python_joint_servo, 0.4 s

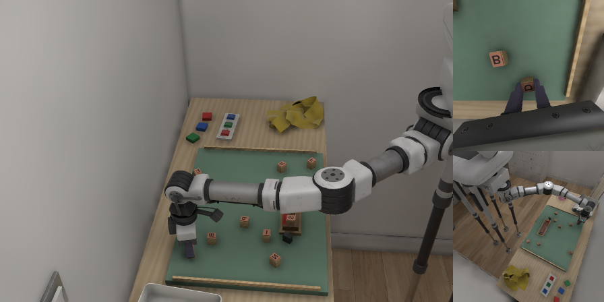R joints -46 91 97 54 85 86 159, 874 215 895, -2 -1 -100, -22 98 0, 23. Torso joints 663. Base. Camera 633 1140 1980, 11 -77 -62, -99 -11 -4
arm.servo_j([-0.795, 1.590, 1.691, 0.944, 1.477, 1.501, 2.780])
arm.gripper.move(0.023)
torso.move(0.663)
base.move(0.000, 0.000, 0.000)

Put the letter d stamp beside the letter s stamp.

arm.servo_j([-0.805, 1.629, 1.672, 0.962, 1.457, 1.537, 2.738])
arm.gripper.move(0.000)
